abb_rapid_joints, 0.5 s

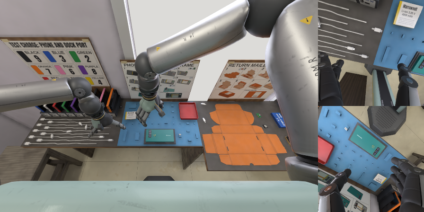R joints 115 -1 -122 102 -54 19 62, 452 38 196, -1 0 -100, -64 77 0, 97, tips 0 -58 145, 23 56 146, 0 56 146, -23 56 146. L joints 85 57 -105 120 -75 -12 -109, 417 272 101, 0 0 -100, 17 -99 0, 126, tips 0 76 145, 23 -100 132, 0 -74 147, -23 -100 132. Torso joints 805. Base. Head 0 54. Camera 128 2 720, 59 0 -81, 0 -100 0
T_ROB_R: MoveAbsJ [115.4,-0.5,-121.9,102.5,-53.7,18.6,61.7], vmax, fine, tool0;
T_ROB_R: g_MoveTo 96.6;
T_ROB_R: Set_thumb [0.0,-58.5,145.3];
T_ROB_R: Set_index [23.0,55.8,146.5];
T_ROB_R: Set_middle [0.0,55.8,146.5];
T_ROB_R: Set_ring [-23.0,55.8,146.5];
T_ROB_L: MoveAbsJ [85.0,56.7,-104.9,119.6,-74.5,-11.9,-108.7], vmax, fine, tool0;
T_ROB_L: g_MoveTo 126.1;
T_ROB_L: Set_thumb [0.0,75.5,145.0];
T_ROB_L: Set_index [23.0,-100.0,131.5];
T_ROB_L: Set_middle [0.0,-74.1,146.5];
T_ROB_L: Set_ring [-23.0,-100.0,131.5];
Set_torso [805.2];
Set_base [0.0,0.0,0.0];
Set_head [0.0,53.9];

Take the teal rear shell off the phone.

T_ROB_R: MoveAbsJ [107.9,-0.7,-130.9,105.4,-46.1,8.1,26.5], vmax, fine, tool0;
T_ROB_R: g_MoveTo 85.2;
T_ROB_R: Set_thumb [0.0,-49.6,146.1];
T_ROB_R: Set_index [23.0,48.9,147.0];
T_ROB_R: Set_middle [0.0,48.9,147.0];
T_ROB_R: Set_ring [-23.0,48.9,147.0];
T_ROB_L: MoveAbsJ [85.0,56.6,-104.9,119.6,-74.5,-11.9,-108.7], vmax, fine, tool0;
T_ROB_L: Set_thumb [0.0,75.8,144.9];
T_ROB_L: Set_index [23.0,-102.4,129.2];
T_ROB_L: Set_ring [-23.0,-102.4,129.2];
Set_base [0.0,0.1,0.0];
Set_head [0.1,53.9];
